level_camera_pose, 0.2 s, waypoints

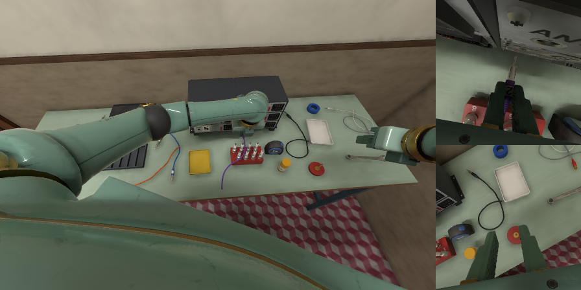R 401 367 233, 12 82 56, 97 1 -23, 28. L 105 561 394, -2 98 22, 100 0 8, 10. Base. Camera 1432, 0 86 52, 100 0 0
R600592308512582556597501477028 L526640348498598522600500508010 B500500500

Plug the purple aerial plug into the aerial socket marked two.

L526641350498597523600500508000
